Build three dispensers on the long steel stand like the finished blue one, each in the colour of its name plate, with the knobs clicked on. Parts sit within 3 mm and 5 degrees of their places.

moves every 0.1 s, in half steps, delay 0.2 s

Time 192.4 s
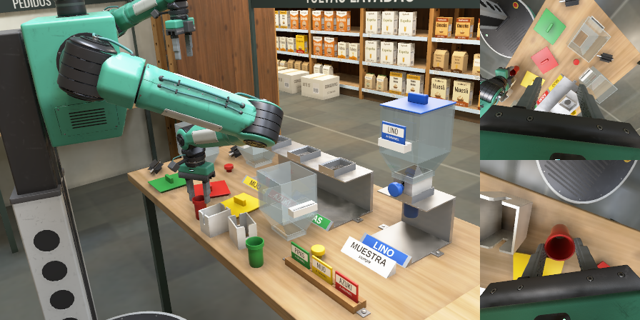C522 R453666584501600501412500547047e503583511 L443563663500600500548500588060e369532712

R548438519500482500500e524440505
R567434525500472502500e524432501
R577434529500466502500
R581434531500464500500
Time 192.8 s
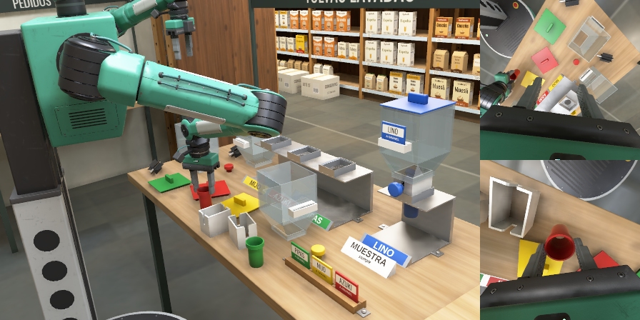C522 R459657586501600501409501542047e506575511 L443563663500600500548500588060e369532712

R581434529500462498500
R583436529500462498500
R583438529500464500500
R585440530500464500500e507450505
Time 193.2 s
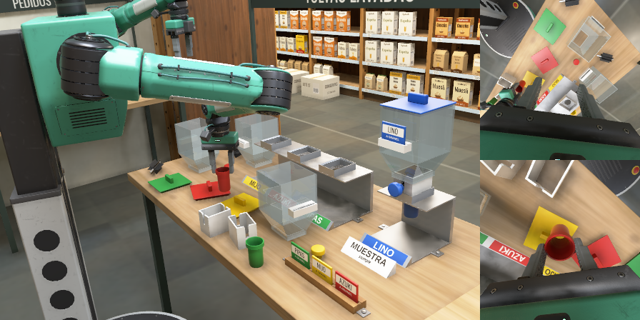C522 R475644593501600501402501518047e510562511 L443563663500600500548500588060e369532712

R585440528500462500500
R587444528500462500500
R589446528500462498500
R591452528502464498500
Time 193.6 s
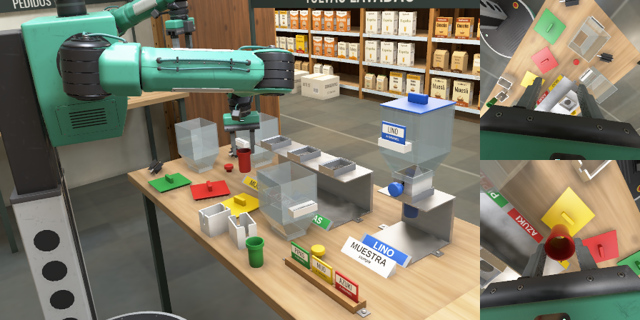C522 R493632599500600501400500491047e512552511 L443563663500600500548500588060e369532712

R593458527502462498500e497482522
R595466527500462500500e494486529
R599474528500462500500e491492539
R597486529500470498500e488504547
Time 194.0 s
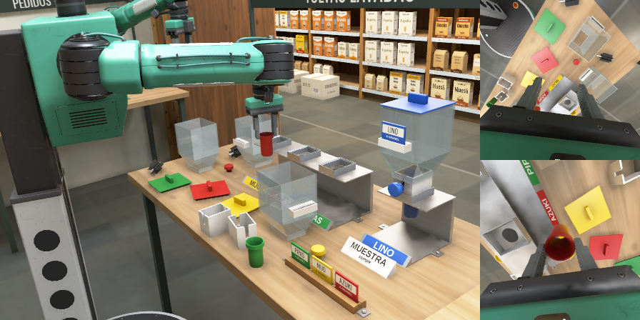C522 R512622606500600501406501465047e512547514 L443563663500600500548500588060e369532712

R593492529502484498500e485508552
R577504525500494498500
R554512515
R529516508
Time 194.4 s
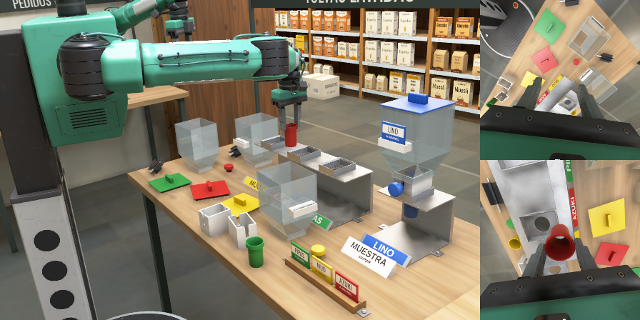C522 R533618612500600500415500447047e510547523 L443563663500600500548500588060e369532712

hold
R500500498
hold
hold
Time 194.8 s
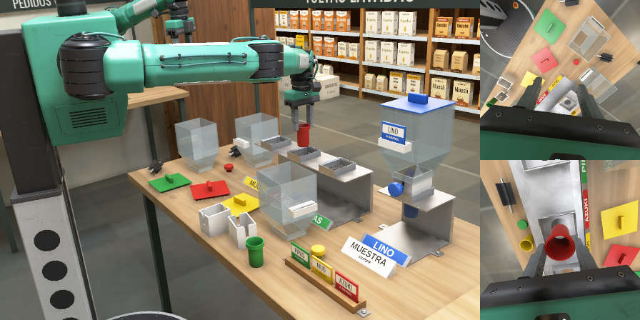C522 R541620615501600500416501446047e507549529 L443563663500600500548500588060e369532712

hold
R500528500
R500556502
R500562500
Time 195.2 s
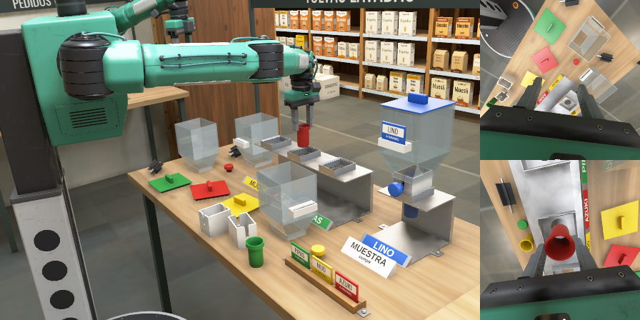C522 R541621615501600500416501446047e507549529 L443563663500600500548500588060e369532712

R500548498
R498544498
R498548498e486526514
R498550498e485526518
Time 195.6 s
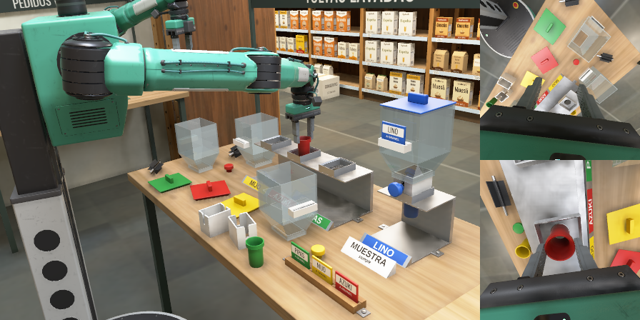C522 R541633616501600500416501446047e505556531 L443563663500600500548500588060e369532712

R500548498e484528516
R498538498e485526518
R498524498
R498510498
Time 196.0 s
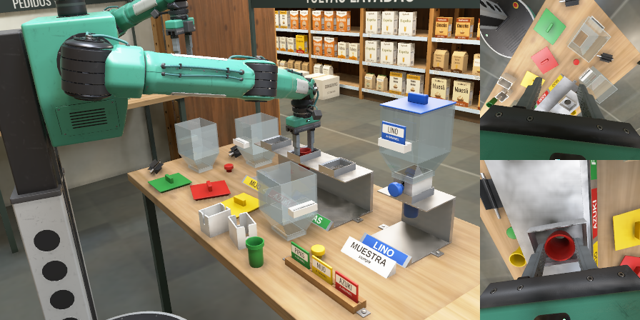C522 R542644616501600500416501446047e503562534 L443563663500600500548500588060e369532712

R499504496
hold
hold
R499500496502500500510
R499500496502500500509
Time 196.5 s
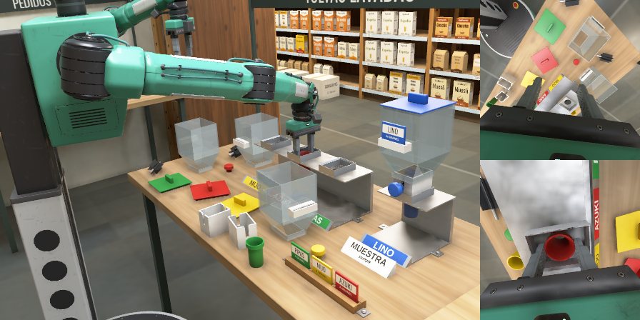C522 R542646616501600500416501446047e502564535 L443563663500600500548500588060e369532712

hold
hold
R498488498
R498468498
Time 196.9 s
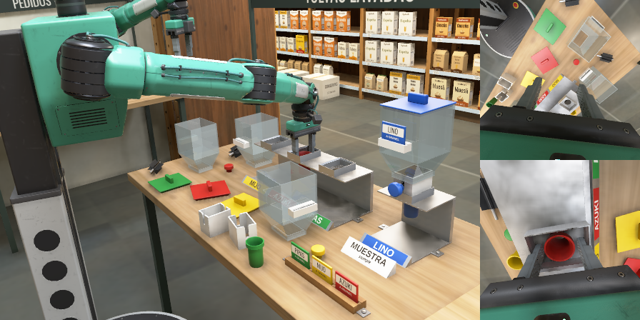C522 R541646616501600501416501446056e502564534 L443563663500600500548500588060e369532712

R497444494
R490428485
R481424465e529452451
R466434439e535450424
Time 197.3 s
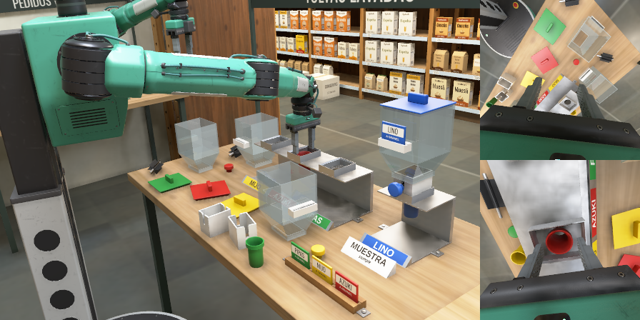C522 R541639615501600501416501446056e504561532 L443563663500600500548500588060e369532712

R453452417500500500516
R446470404
R443482401
R443492401
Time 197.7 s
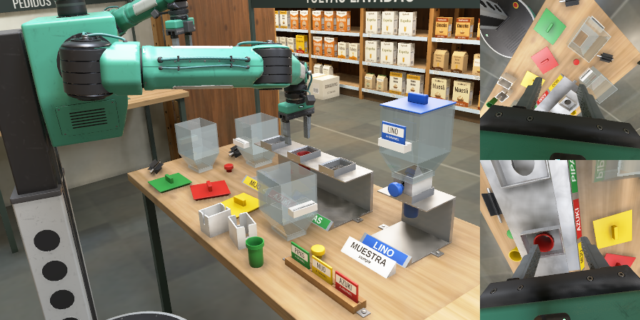C522 R534627603502600501416502446072e511551516 L443563663500600500548500588060e369532712

R443494401e505488404
R445492400e501482405
R445488400
R445484400498500502500
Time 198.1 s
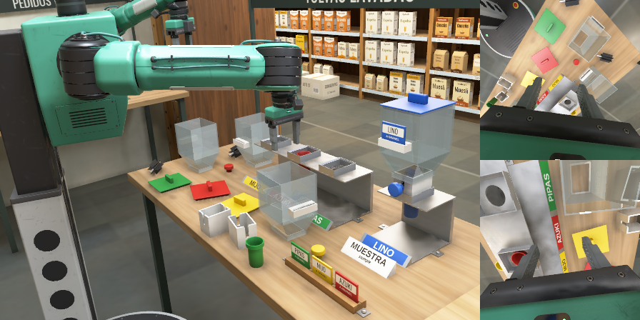C522 R523625583501600502416502446072e514547494 L443563663500600500548500588060e369532712

R449476400
R449476400
R451482397
R456494395e469490403
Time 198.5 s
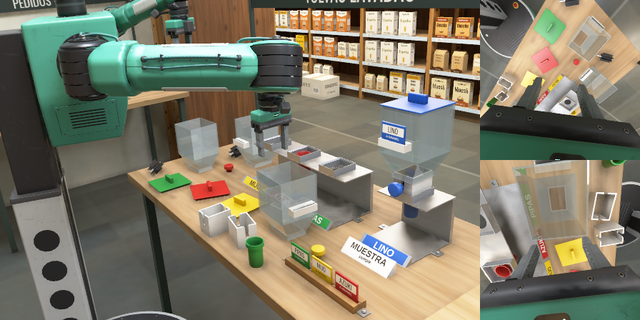C522 R512621563501600501416502446072e512544474 L443563663500600500548500588060e369532712

R462512396e464496406
R465532398e460508410
R469548403e457520415
R474560410e457524428
